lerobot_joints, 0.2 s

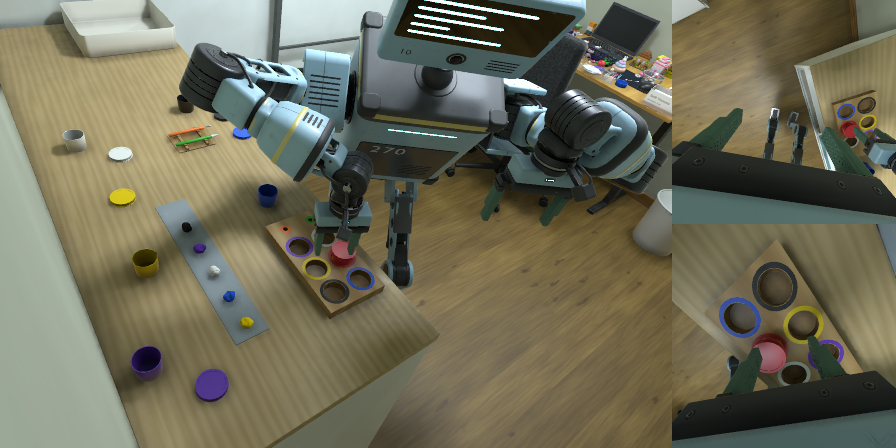R joints -25 136 57 126 104 -70 65, 418 -197 77, 1 -1 -100, 14 -99 1, 64. L joints 138 25 -70 91 -74 115 -107, 486 112 282, 0 0 -100, 0 -100 0, 110. Torso joints 324. Base. Camera 1061 -338 791, -70 14 -70, 4 99 16
{"right_j1.pos": -24.8, "right_j2.pos": 135.9, "right_j3.pos": 57.3, "right_j4.pos": 125.9, "right_j5.pos": 103.8, "right_j6.pos": -70.3, "right_j7.pos": 65.0, "right_grip.pos": 59, "left_j1.pos": 137.9, "left_j2.pos": 24.7, "left_j3.pos": -69.8, "left_j4.pos": 91.3, "left_j5.pos": -73.9, "left_j6.pos": 115.4, "left_j7.pos": -107.1, "left_grip.pos": 100, "t1.pos": 324.5, "forward.pos": 0.0, "left.pos": 0.0, "turn_left.pos": 0.0}

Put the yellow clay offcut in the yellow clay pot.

{"right_j1.pos": -25.3, "right_j2.pos": 131.8, "right_j3.pos": 56.3, "right_j4.pos": 119.5, "right_j5.pos": 104.0, "right_j6.pos": -72.9, "right_j7.pos": 56.7, "right_grip.pos": 39, "left_j1.pos": 137.9, "left_j2.pos": 24.7, "left_j3.pos": -69.8, "left_j4.pos": 91.3, "left_j5.pos": -73.8, "left_j6.pos": 115.4, "left_j7.pos": -107.1, "left_grip.pos": 100, "t1.pos": 324.1, "forward.pos": 0.0, "left.pos": -0.1, "turn_left.pos": 0.0}
